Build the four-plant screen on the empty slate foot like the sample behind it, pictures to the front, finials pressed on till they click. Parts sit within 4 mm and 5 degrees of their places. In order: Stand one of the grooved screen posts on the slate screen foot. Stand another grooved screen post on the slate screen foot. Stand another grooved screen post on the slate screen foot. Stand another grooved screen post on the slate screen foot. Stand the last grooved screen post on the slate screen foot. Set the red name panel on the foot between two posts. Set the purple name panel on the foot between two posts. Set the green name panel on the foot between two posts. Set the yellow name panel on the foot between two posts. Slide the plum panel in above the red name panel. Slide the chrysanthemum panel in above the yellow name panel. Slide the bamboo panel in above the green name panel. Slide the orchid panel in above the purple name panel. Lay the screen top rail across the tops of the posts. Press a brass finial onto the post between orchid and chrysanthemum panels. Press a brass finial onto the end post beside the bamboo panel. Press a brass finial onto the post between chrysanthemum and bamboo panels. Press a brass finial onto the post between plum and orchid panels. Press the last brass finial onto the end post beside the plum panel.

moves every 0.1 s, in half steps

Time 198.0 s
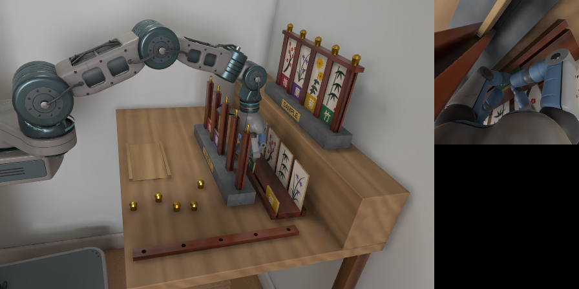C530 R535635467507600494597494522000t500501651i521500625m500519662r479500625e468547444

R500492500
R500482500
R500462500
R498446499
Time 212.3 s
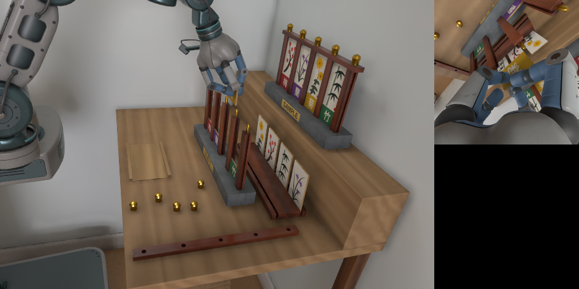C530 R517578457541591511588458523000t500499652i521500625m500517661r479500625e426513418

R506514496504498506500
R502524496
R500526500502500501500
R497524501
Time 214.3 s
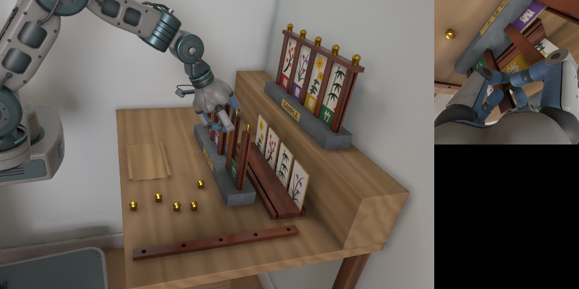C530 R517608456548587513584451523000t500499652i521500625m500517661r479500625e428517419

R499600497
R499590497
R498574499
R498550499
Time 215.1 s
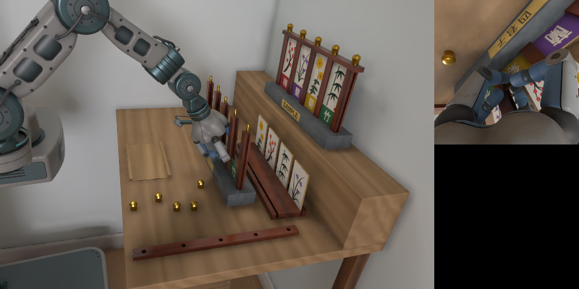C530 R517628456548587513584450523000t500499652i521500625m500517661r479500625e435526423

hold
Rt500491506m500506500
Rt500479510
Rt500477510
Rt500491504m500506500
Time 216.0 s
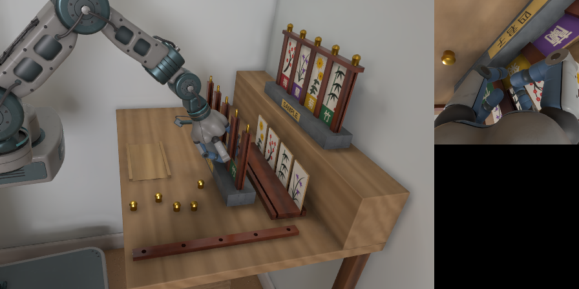C530 R517628456548587513584450523020t500490657i521500625m500529660r479500625e435526423

Rt500502499m500499498
Rm500498498
Rm500498498
Rt500501500
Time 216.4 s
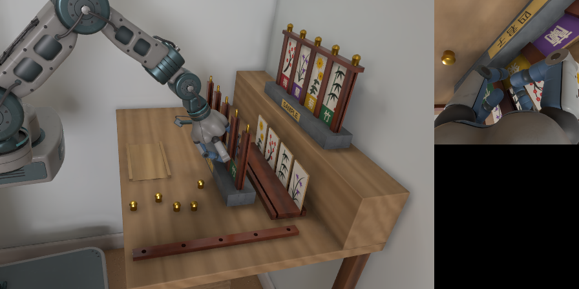C530 R517628456548587513584450523017t500491657i521500625m500527658r479500625e435526423

Rm500499499
hold
R500494500
R500486500
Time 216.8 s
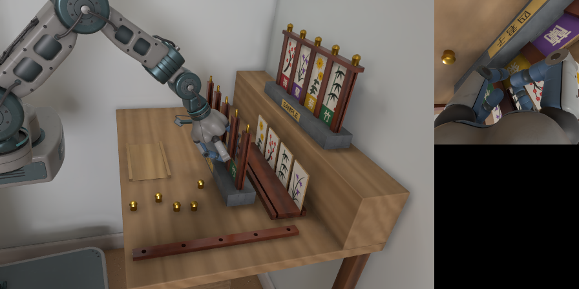C530 R517627456548587513584450523015t500492657i521500625m500526657r479500625e435526423

R497468501
R492448503
R487426510
R481408513
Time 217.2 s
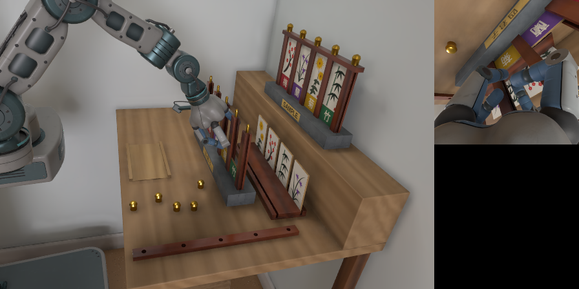C530 R515615457548587513584450523015t500492657i521500625m500526657r479500625e430521421

R485400515499502502500
R494396515498502504500
R515404515498502505500
R539418515498502505500
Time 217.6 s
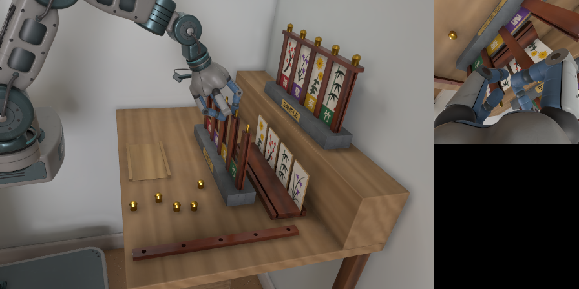C530 R515594460546588512585452523015t500492657i521500625m500526657r479500625e425515419

R566446514499502508500
R587478512499502508500e578534532
R599508513497502507500
R600528516498502505500
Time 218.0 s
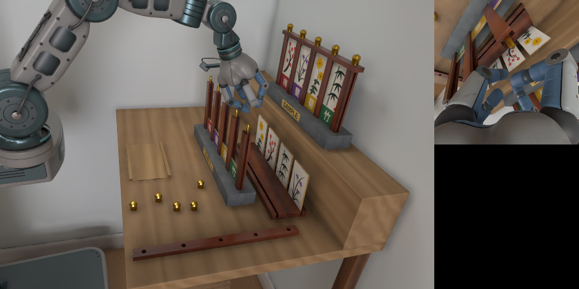C530 R533590463541591510588458522015t500492657i521500625m500526657r479500625e439520425

R596544520498502505500
R586558523498502505500
R568564524498502504500
R548562519
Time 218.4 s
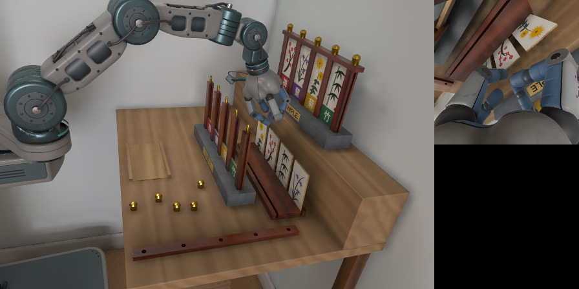C530 R549602467536593508590463522015t500492657i521500625m500526657r479500625e458532435

R527552512500502500500
R511536505
R504520502
hold
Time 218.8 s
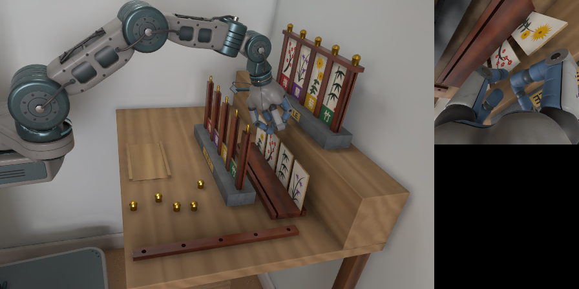C530 R552609468536593508590463521015t500492657i521500625m500526657r479500625e462536437

R499502497
hold
hold
R500508500
R498520499
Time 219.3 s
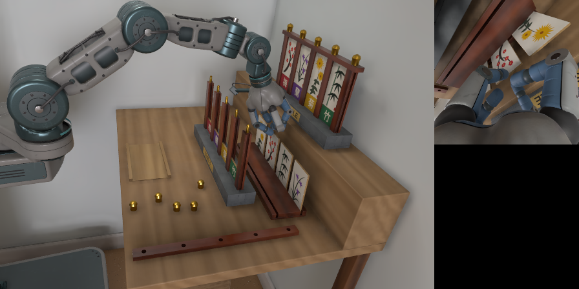C530 R552610468536593508590463521015t500492657i521500625m500526657r479500625e462536437

R498532499e500518496
R499534497503500499500e503518493
R501528498
R500518500
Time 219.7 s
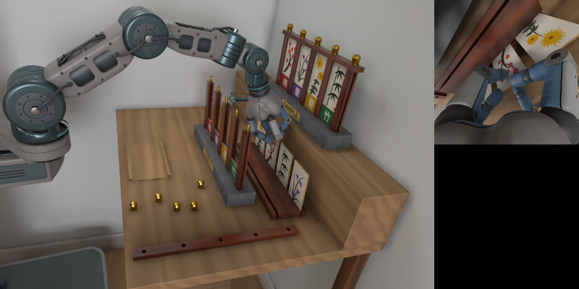C530 R552617468537593509590462521015t500492657i521500625m500526657r479500625e463539436

hold
hold
hold
R500500500t500508495m500494501
hold
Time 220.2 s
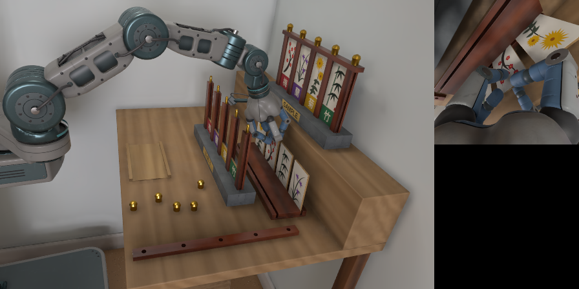C530 R552617468537593509590462521012t500494656i521500625m500525658r479500625e463540436

R499500502
Rm500494500
Rm500494500
Rt500501499
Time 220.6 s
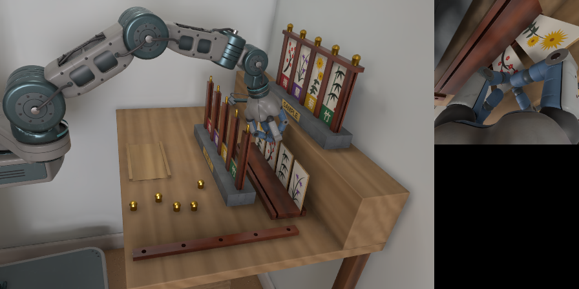C530 R552617468537593509590462521001t500499652i521500625m500520659r479500625e463540436

Rt500502498m500494500
hold
Rt500503498m500493499
Rt500504498m500492498
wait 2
R501492498
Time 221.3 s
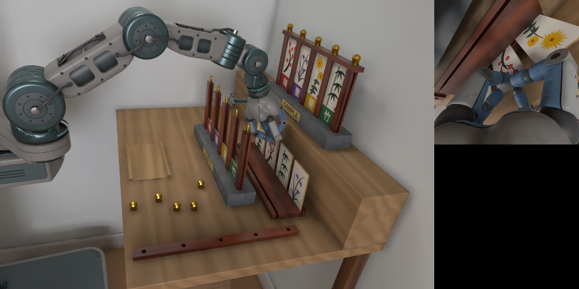C530 R552617468537593509590462521000t500500652i521500625m500518661r479500625e463540436

R501482498
R495462502
R487444510
R472430518498498499500
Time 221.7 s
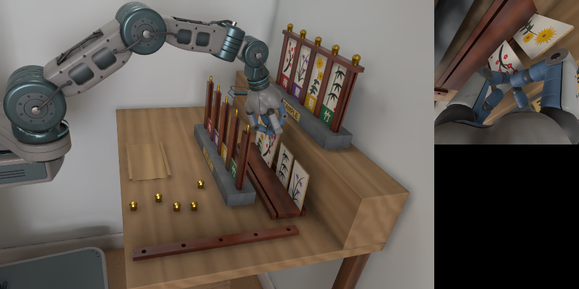C530 R550610468537592509590462521000t500500652i521500625m500518661r479500625e461536436

R457424527499498497500
R444426537501498498500
R435428543
R434432550501500498500
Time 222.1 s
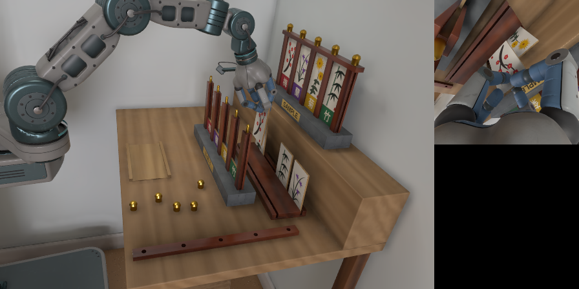C530 R540594476538592510589460522000t500500652i521500625m500518661r479500625e451527437

R435432552501498498500
R435430554e457476514
R436430555500498500500
R438430556501500498500
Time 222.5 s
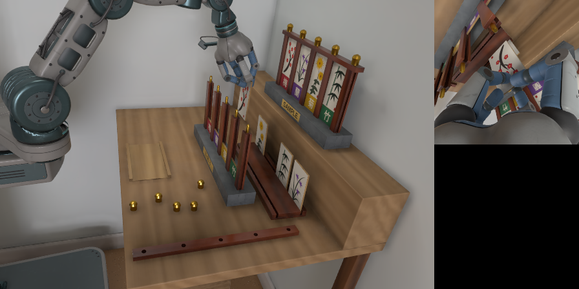C530 R526580487540591511588459523000t500500652i521500625m500518661r479500625e442521439

R441428555501500498500
R440428552
R439430550498498499500
R439442543
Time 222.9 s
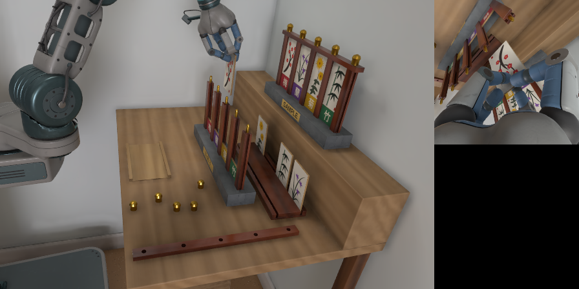C530 R514565498541591512588458523000t500500652i521500625m500518661r479500625e435515445

R444458532500500500500
R459476519
R473490508
hold
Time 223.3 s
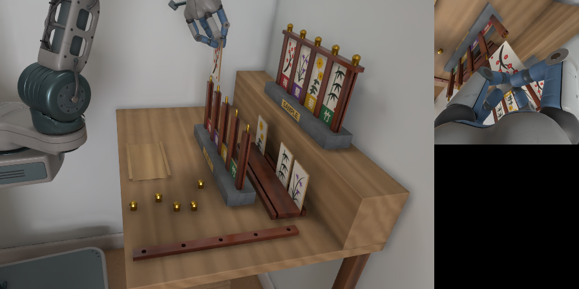C530 R504558503541590512588457523000t500500652i521500625m500518661r479500625e431513448

hold
R501500498
R500500500
R499500502
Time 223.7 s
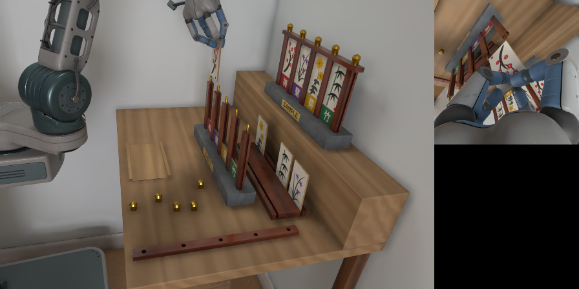C530 R504558503541591512588458523000t500500652i521500625m500518661r479500625e431512448

R500502500e499490493
R503508499499500497500
R502516496
R500524500
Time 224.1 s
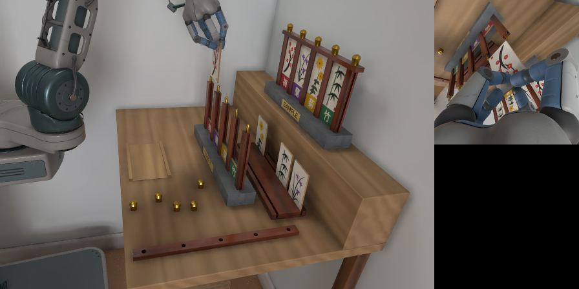C530 R504560503542590511587457523000t500500652i521500625m500518661r479500625e430511446

R500526500
R500524500
R501520498
R501516498
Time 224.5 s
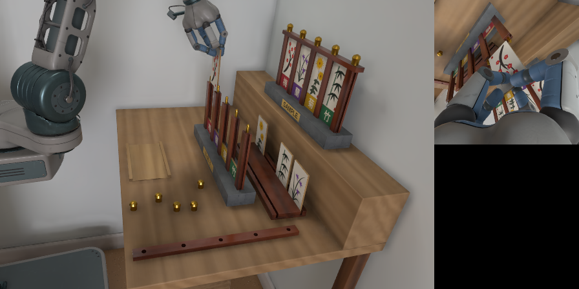C530 R504565503542590511587457523000t500500652i521500625m500518661r479500625e430512445

R501512498
R500512500
R500510500
hold
